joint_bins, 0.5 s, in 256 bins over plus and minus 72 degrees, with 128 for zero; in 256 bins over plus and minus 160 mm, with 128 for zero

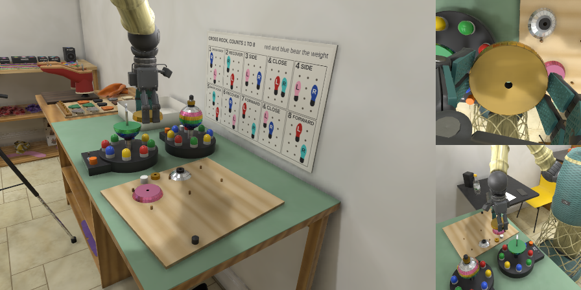R joints 146 20 32 110 -41 -55 66, 679 -108 1023, 0 0 -100, -35 -94 0, 88. Torso joints 567. Camera 214 -872 1305, 66 64 -39, 71 -70 5

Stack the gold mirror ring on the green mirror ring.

123 113 138 109 138 120 129 178 128
